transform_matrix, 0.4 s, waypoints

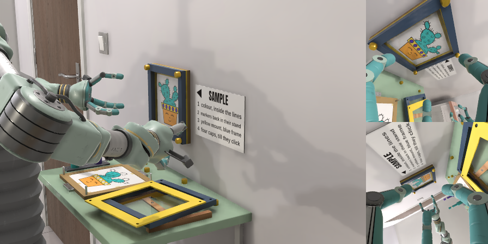R 450 -257 216, 66 72 -20, -68 47 -56, 58, tips 0 -37 146, 32 19 147, -32 19 147. L 515 178 243, 85 -51 -9, 10 -1 100, 118, tips 0 67 147, 58 -33 146, -58 -33 146. Base. Camera -121 -1350 545, 48 85 -23, 87 -50 -1
right matrix: 0.308 -0.684 0.662 0.450 -0.509 0.469 0.722 -0.257 -0.804 -0.559 -0.203 0.216; gripper: 0.058; thumb: 0.000 -0.037 0.146; index: 0.032 0.019 0.147; middle: -0.032 0.019 0.147
left matrix: 0.511 0.096 0.854 0.515 0.858 -0.008 -0.513 0.178 -0.042 0.995 -0.087 0.243; gripper: 0.118; thumb: 0.000 0.067 0.147; index: 0.058 -0.033 0.146; middle: -0.058 -0.033 0.146
base: 0.000 0.000 0.000

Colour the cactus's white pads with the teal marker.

right matrix: -0.143 -0.604 0.784 0.483 -0.437 0.749 0.497 -0.250 -0.888 -0.271 -0.371 0.199; thumb: 0.000 -0.038 0.146; index: 0.032 0.018 0.147; middle: -0.032 0.018 0.147
left matrix: 0.362 0.430 0.827 0.510 0.918 -0.012 -0.396 0.173 -0.160 0.903 -0.399 0.217; index: 0.058 -0.034 0.146; middle: -0.058 -0.034 0.146
